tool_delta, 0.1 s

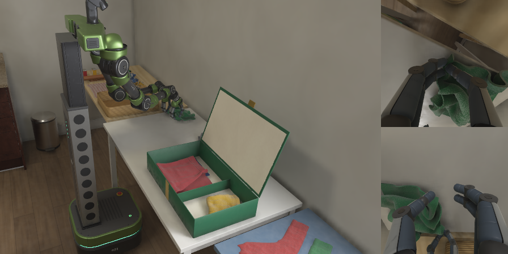R -53 1124 2270, 0 100 0, -82 0 -57, 36, tips 0 -27 146, 12 26 146, -12 26 146. L -142 1158 2432, 0 100 0, 67 0 75, 0, tips 0 10 144, 12 -3 147, -12 -4 146. Base. Camera 1185, 2 47 88, 100 -5 0

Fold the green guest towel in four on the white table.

R520514486500500505501t500500500i500500500m500500500 L498498472500500500500t500472483i500525486m500522487 B500500500
